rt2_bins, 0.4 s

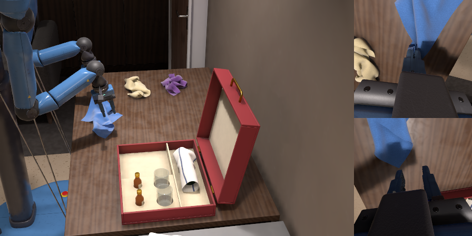R 367 -68 120, 18 6 -98, 97 18 19, 36. L 312 204 110, 20 -4 -98, -98 0 -20, 2. Base. Camera 431 -1816 1172, 12 84 -53, 99 -13 1

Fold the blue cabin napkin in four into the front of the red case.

0 145 173 119 123 146 137 157 124 136 132 128 128 128 255 128 128 128
